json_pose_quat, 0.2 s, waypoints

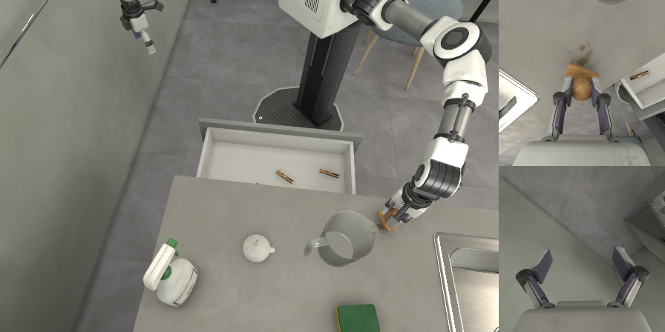R 680 -246 377, 0 0 -100, 0 100 0, 96. L 471 746 359, 2 0 -100, 3 -100 0, 28. Camera 959 728 1159, -30 -38 -88, -79 62 0
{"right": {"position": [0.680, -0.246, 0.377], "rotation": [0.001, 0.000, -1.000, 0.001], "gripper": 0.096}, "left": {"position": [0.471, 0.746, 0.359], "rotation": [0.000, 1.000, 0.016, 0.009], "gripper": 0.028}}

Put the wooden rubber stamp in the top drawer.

{"right": {"position": [0.679, -0.247, 0.377], "rotation": [0.001, 0.000, -1.000, 0.000]}, "left": {"position": [0.465, 0.715, 0.388], "rotation": [0.014, 1.000, 0.025, -0.003], "gripper": 0.000}}
